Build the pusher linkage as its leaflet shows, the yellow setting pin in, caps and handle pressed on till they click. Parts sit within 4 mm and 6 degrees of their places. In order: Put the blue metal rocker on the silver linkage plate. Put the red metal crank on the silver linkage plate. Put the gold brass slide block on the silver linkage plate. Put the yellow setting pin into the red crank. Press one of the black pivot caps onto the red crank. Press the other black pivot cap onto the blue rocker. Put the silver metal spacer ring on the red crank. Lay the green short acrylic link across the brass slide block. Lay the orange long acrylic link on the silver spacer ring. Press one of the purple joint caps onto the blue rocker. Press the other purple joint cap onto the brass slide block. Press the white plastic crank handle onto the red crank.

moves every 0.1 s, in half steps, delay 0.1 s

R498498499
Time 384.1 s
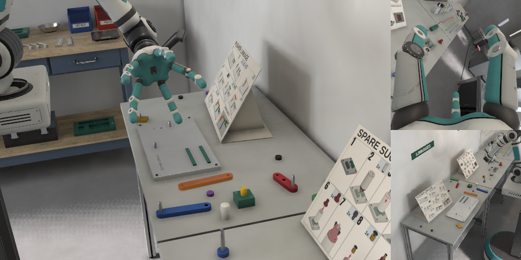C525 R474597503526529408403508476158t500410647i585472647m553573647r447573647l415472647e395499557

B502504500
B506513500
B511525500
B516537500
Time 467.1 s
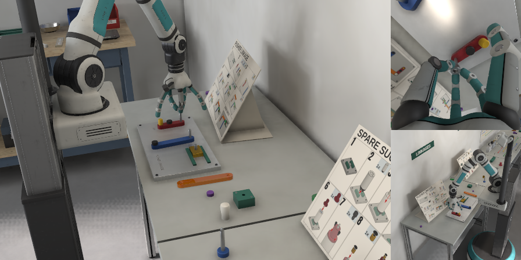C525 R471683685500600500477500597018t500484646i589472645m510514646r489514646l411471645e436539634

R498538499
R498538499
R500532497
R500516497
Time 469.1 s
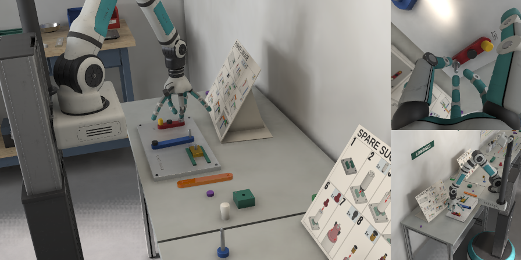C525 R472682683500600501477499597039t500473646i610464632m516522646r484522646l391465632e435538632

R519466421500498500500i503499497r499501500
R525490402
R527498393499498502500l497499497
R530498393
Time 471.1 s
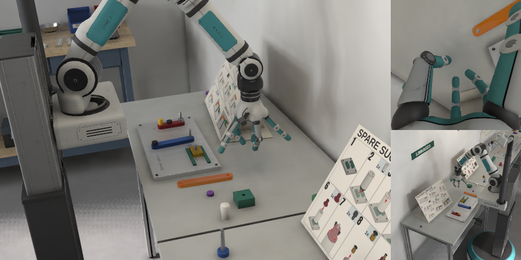C525 R535678592500600501471499596042t500472646i613463629m517524647r483523646l391465633e463543592

R577498427500498500500
R577498427
R579500425498498499500
R580500427
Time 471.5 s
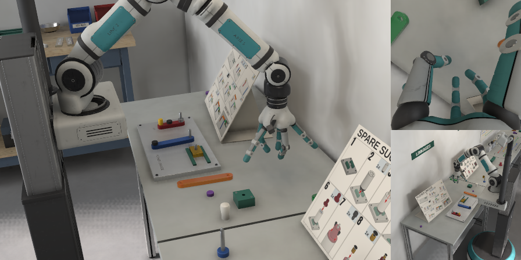C525 R552678576499600501470499595042t500472646i613463629m517524647r483523646l391465633e472553585

R579498428
R577498427500498497500
R577498427
R574508431
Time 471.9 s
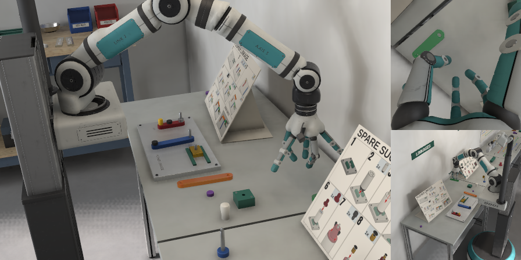C525 R569678561500600501468499595042t500472646i613463629m517524647r483523646l391465633e481567578

R564528442
R548546457498498499500
R524552476
R507542492
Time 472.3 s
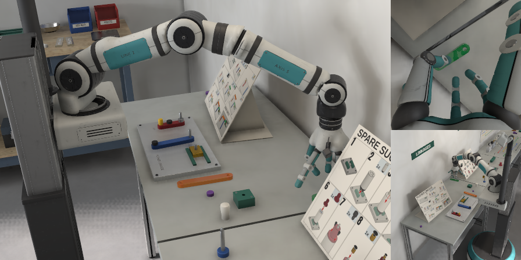C525 R580687551499600501468499595042t500472646i613463629m517524647r483523646l391465633e488585573

R499520502
hold
hold
hold
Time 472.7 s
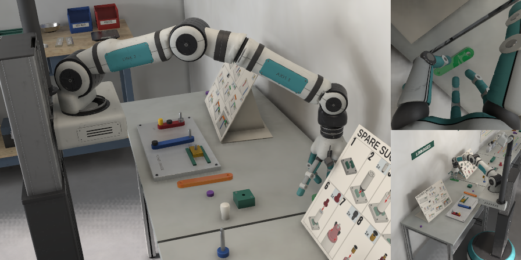C525 R580690551500600500468500595042t500472646i613463629m517524647r483523646l391465633e489587573

hold
hold
R497498503
R496498505
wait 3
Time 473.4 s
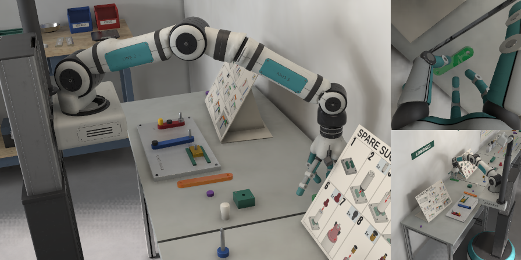C525 R580690552500600500468500595042t500472646i613463629m517524647r483523646l391465633e489586573

R497520500
R499540502t500501500m499498500r501499500
R499546502t500504500m497496500r503496500
R500532500500502500500t500508500m495493500r505494500
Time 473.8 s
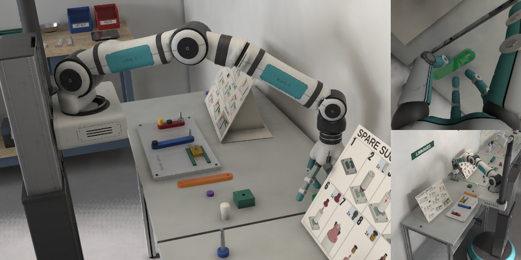C525 R580697552500600500468500595039t500473646i613463629m516522647r483522646l391465633e490591573

R497518500t500510500m497496500r506492500
Rt500504500m497495500r503496500
Rt500501499m498497499r501499499
Rt500506496i498501502m495493496r503495496l498499498
R497500500t500512493i495502504m494491494r505491494l501500501
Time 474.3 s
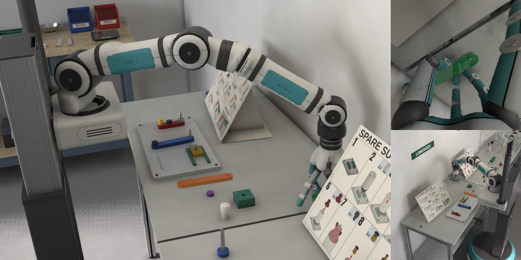C525 R580699552500600500468500595030t500477647i613463629m513518647r487519647l391465633e491593573

Rt500513493i494502505m494490494r506490494l504501504
R497494500i494502505l506502505
R496472502i494502505r505491496l506502505
R493446505500502500500i494502504l505502504
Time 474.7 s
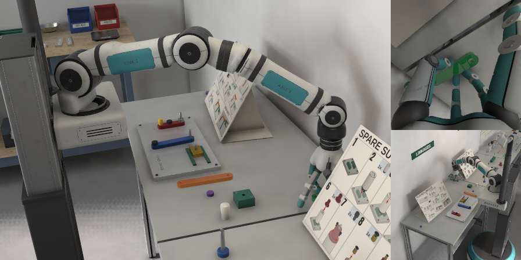C525 R580699552500600500468500595027t500479646i606466634m512518646r488518646l396466637e490591573

R481422515500508500500i494502504
R466414529500516500500i494502504
R448428547500524500500i494502504l501500501
R432454560500532500500
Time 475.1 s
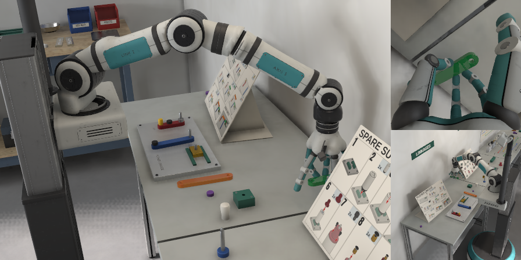C525 R575683556500600500477500597027t500479646i599468639m512518646r488518646l399467640e484573576

R425478567500536500500i494502503m496490495r504491495
R422492567502538501500i494502503
R422498567502538501500
R422498567502538501500
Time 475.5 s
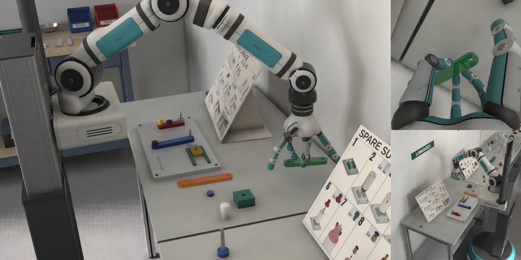C525 R559680570501600500503500600027t500479646i592470643m512517646r488517646l400467640e475557583

R424496569500536503500i497501502l501500500
R425496567500536503500
R425498567500538500500l502501501
R423498566500538500500l504502503
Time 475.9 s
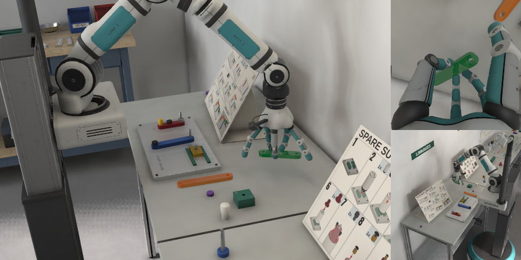C525 R543679585500600500531500595027t500479646i590471645m512517646r488517646l402468640e467547590

R422498567502536501500m496490495r503491496l505502503
R423498566502536501500
R423498566502538501500l501500500
R423496566502538501500l501500500
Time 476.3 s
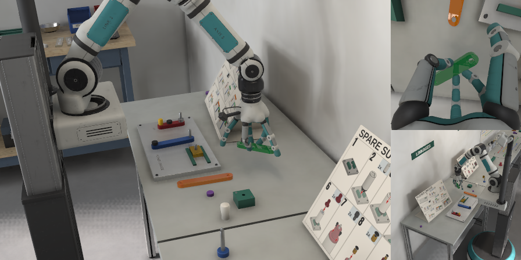C525 R527679599500600500556500583027t500479646i589471645m512517646r488517646l407470644e458540596

R423496566502538501500l502501501
R423498566500538500500
R423498566500538500500r503490495l503501501
R423498566502536501500
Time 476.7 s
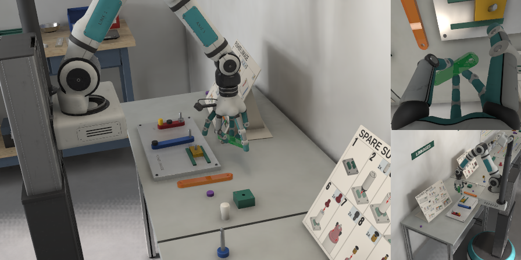C525 R511679614500600500577500564027t500479646i589471645m512517646r488517646l408470644e449535602

R425498564502536501500
R425498564502538501500
R426498566503538500500
R429498563502536501500
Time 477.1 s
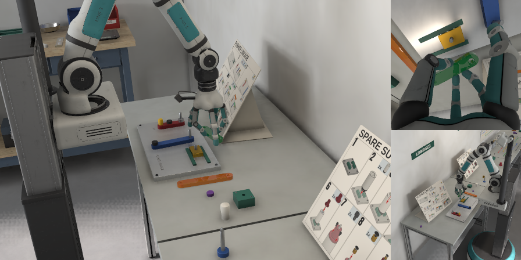C525 R495679628500600500592500540027t500478646i589471645m512517646r488517646l410471645e441531608

R439498551502530501500
R454498537502522501500m497489495r503491496l501500501
R474498520502512501500
hold
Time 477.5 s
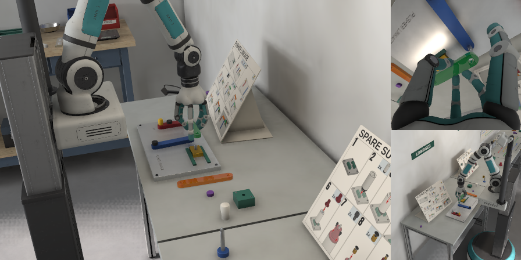C525 R483679639500600500598500521027t500478646i589471645m512517646r488517646l410471645e436530611

hold
hold
hold
hold
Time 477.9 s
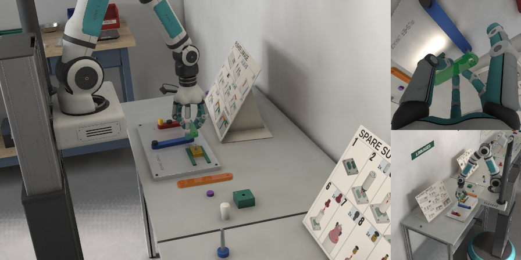C525 R483679639500600500598500521027t500478646i589471645m512517646r488517646l411471645e436530611

R501498496
hold
hold
hold
R498516499
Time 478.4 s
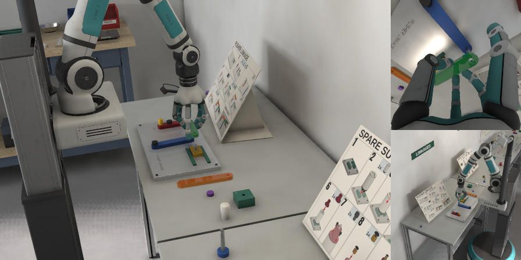C525 R483679639500600500598500521027t500478646i589471645m512517646r488517646l411471646e436530610

R498532499501502498500
R501534498
R500526497
R497522497
